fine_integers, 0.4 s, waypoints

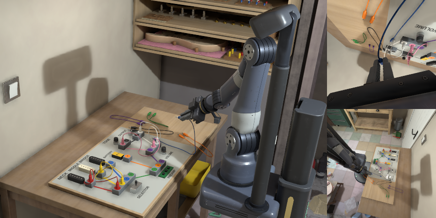R 371 -141 168, 77 -14 -62, -24 85 -48, 10. Base. Camera -272 1505 1035, 37 -82 -43, -90 -43 5
37067,-14135,16819,-5446,22137,-4458,1022,0,0,0

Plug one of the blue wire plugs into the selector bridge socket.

38183,-13048,21763,-9524,20271,-8081,30,-4,-2,-3
